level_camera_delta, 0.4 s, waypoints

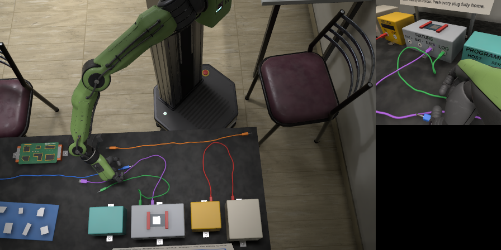R -292 1425 382, 48 84 25, 30 11 -95, 11, tips 18 28 106, 18 65 108, 6 43 74, -10 40 66. Base. Camera 1471, -2 93 37, 100 2 0

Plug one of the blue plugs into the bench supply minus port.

R472520508487501504501t500500500i500500500m500500501r500499500 B500500500
